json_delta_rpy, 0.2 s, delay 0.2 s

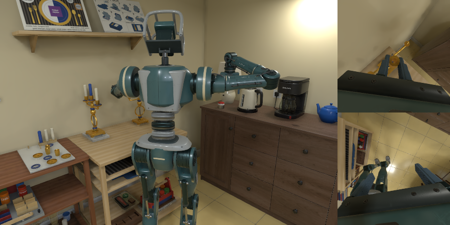R 299 -335 409, 0 0 -100, 0 -100 0, 110. L 705 452 335, 70 0 -71, -1 -100 0, 23. Base. Camera -1156 -332 696, 93 25 -28, 25 -97 -2

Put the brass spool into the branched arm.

{"left": {"position": {"x": 6.6, "y": -0.8, "z": -8.5}, "grip": 0.12}}
